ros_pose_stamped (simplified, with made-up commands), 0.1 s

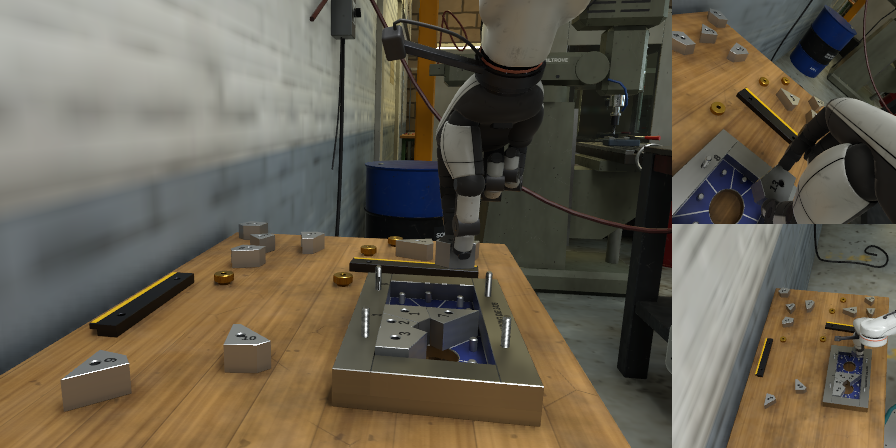R 475 -1 107, 1 -2 -100, 11 -99 2, 24, tips 21 37 176, 22 99 178, 9 64 89, -14 61 80, -31 59 72. Base. Camera 520 618 243, 16 -97 -20, -99 -16 1
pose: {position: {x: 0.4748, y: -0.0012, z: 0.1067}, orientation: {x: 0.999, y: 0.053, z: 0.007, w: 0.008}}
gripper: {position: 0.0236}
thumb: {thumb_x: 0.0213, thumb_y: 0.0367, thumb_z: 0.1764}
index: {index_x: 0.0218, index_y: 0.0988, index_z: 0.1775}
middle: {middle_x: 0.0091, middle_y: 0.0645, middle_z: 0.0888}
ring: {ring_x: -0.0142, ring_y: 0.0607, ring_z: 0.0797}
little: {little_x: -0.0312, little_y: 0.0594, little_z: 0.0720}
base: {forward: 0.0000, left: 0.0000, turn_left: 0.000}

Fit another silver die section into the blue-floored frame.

pose: {position: {x: 0.4690, y: -0.0029, z: 0.0964}, orientation: {x: 0.999, y: 0.051, z: -0.001, w: 0.011}}
gripper: {position: 0.0081}
thumb: {thumb_x: 0.0234, thumb_y: 0.0610, thumb_z: 0.1694}
index: {index_x: 0.0247, index_y: 0.0759, index_z: 0.1716}
middle: {middle_x: 0.0091, middle_y: 0.0639, middle_z: 0.0894}
ring: {ring_x: -0.0144, ring_y: 0.0607, ring_z: 0.0797}
little: {little_x: -0.0304, little_y: 0.0589, little_z: 0.0723}
